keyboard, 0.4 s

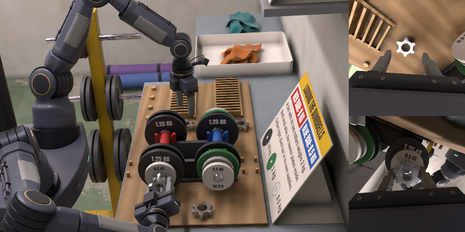R -106 923 1258, 5 0 100, -90 43 5, 53. L -29 918 1688, 1 100 0, 47 -1 -88, 69. Base. Camera 1853, -4 49 87, 100 7 0

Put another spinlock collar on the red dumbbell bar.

R> d1 x9 L> a1 f18
